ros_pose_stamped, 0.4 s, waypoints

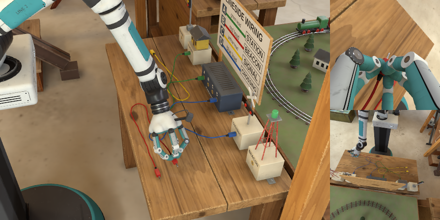R 547 -299 64, 9 -61 -79, -98 10 -19, 9, tips 0 -12 139, 4 -2 135, 7 8 138, -3 14 140, -11 -10 140. Base. Camera 293 -1124 997, 20 73 -65, 96 -27 0
pose: {position: {x: 0.5470, y: -0.2994, z: 0.0642}, orientation: {x: 0.609, y: -0.723, z: 0.278, w: 0.171}}
gripper: {position: 0.0090}
thumb: {thumb_x: 0.0000, thumb_y: -0.0124, thumb_z: 0.1391}
index: {index_x: 0.0044, index_y: -0.0022, index_z: 0.1355}
middle: {middle_x: 0.0067, middle_y: 0.0083, middle_z: 0.1384}
ring: {ring_x: -0.0033, ring_y: 0.0139, ring_z: 0.1397}
little: {little_x: -0.0114, little_y: -0.0096, little_z: 0.1404}
base: {forward: 0.0000, left: 0.0000, turn_left: 0.000}

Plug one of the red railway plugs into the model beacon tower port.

pose: {position: {x: 0.5492, y: -0.3004, z: 0.0649}, orientation: {x: 0.615, y: -0.719, z: 0.275, w: 0.168}}
gripper: {position: 0.0000}
thumb: {thumb_x: 0.0000, thumb_y: -0.0044, thumb_z: 0.1341}
index: {index_x: -0.0041, index_y: 0.0012, index_z: 0.1290}
middle: {middle_x: -0.0033, middle_y: -0.0037, middle_z: 0.1274}
ring: {ring_x: 0.0027, ring_y: -0.0036, ring_z: 0.1272}
little: {little_x: 0.0051, little_y: 0.0029, little_z: 0.1269}
